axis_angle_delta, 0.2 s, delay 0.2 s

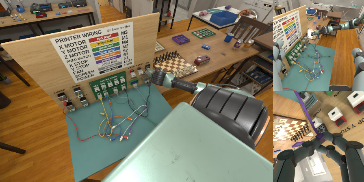R 499 -561 261, 64 -50 -58, 76 54 37, 0, tips 0 -5 142, 12 16 148, -12 2 141. L 431 126 654, 0 -96 -29, -100 0 0, 126, tips 0 75 145, 12 -74 147, -12 -74 147. Base. Camera 107 -53 847, 45 -42 -78, -68 -73 0

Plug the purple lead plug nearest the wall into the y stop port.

right position: -0.6 2.1 -4.7; rotation: 0.55 0.13 0.83 25.8; thumb: 0.0 2.1 -1.3; index: 0.0 -3.1 -1.6; middle: 0.0 -0.4 -0.2
left position: 0.0 0.0 0.0; rotation: -0.40 0.90 0.19 0.1
base: 0.0 0.0 0.0
